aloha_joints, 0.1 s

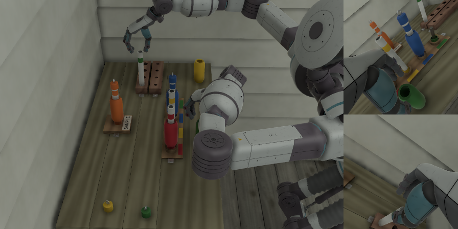R joints -32 115 73 84 86 -60 21, 858 -506 258, 0 0 -100, 100 0 0, 44, tips 22 26 153, 34 90 155, 9 90 154. L joints 128 23 -91 129 56 -87 89, 557 -129 148, 0 0 -100, -94 33 0, 69, tips 21 -13 153, 34 -102 155, 9 -102 155. Torso joints 311. Base. Camera 626 1314 1240, 3 -80 -60, -100 -4 0
[2.229, 0.394, -1.582, 2.259, 0.969, -1.525, 1.551, 0.58, 0.021, -0.013, 0.153, 0.034, -0.102, 0.155, 0.009, -0.102, 0.155, -0.566, 2.010, 1.275, 1.466, 1.509, -1.047, 0.369, 0.37, 0.022, 0.026, 0.153, 0.034, 0.090, 0.155, 0.009, 0.090, 0.154, 0.311, 0.000, 0.000, 0.000]

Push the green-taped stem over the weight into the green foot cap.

[2.228, 0.395, -1.582, 2.258, 0.969, -1.524, 1.550, 0.58, 0.021, -0.013, 0.153, 0.034, -0.103, 0.155, 0.009, -0.103, 0.155, -0.563, 1.993, 1.271, 1.435, 1.541, -1.043, 0.300, 0.37, 0.022, 0.026, 0.153, 0.034, 0.090, 0.155, 0.009, 0.090, 0.154, 0.310, 0.000, 0.000, 0.000]
